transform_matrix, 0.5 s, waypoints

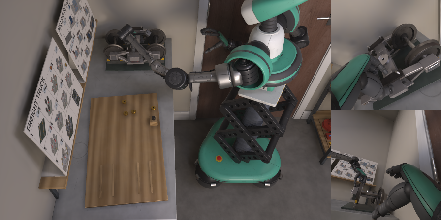R 363 -97 91, 70 69 -15, 29 -9 95, 96, tips 15 -12 123, 21 106 124, 4 106 125, -13 107 122, -28 104 102. L 648 175 133, -2 -2 -100, -51 86 -1, 19, tips 15 -23 124, 15 -70 126, 6 -44 66, -10 -42 59, -22 -41 53. Base. Camera -150 1215 1299, 31 -52 -79, -87 -50 -1
right matrix: -0.649 0.287 0.704 0.363 0.714 -0.090 0.695 -0.097 0.263 0.954 -0.146 0.091; gripper: 0.096; thumb: 0.015 -0.012 0.123; index: 0.021 0.106 0.124; middle: 0.004 0.106 0.125; ring: -0.013 0.107 0.122; little: -0.028 0.104 0.102
left matrix: -0.858 -0.514 -0.017 0.648 -0.514 0.858 -0.019 0.175 0.025 -0.008 -1.000 0.133; gripper: 0.019; thumb: 0.015 -0.023 0.124; index: 0.015 -0.070 0.126; middle: 0.006 -0.044 0.066; ring: -0.010 -0.042 0.059; little: -0.022 -0.041 0.053
base: 0.000 0.000 0.000

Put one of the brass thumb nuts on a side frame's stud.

right matrix: -0.649 0.287 0.704 0.363 0.714 -0.090 0.695 -0.097 0.263 0.954 -0.147 0.091
left matrix: -0.858 -0.514 -0.017 0.649 -0.514 0.858 -0.019 0.175 0.025 -0.008 -1.000 0.145; thumb: 0.015 -0.024 0.124; index: 0.014 -0.071 0.126; middle: 0.007 -0.043 0.072; ring: -0.010 -0.041 0.065; little: -0.021 -0.040 0.058
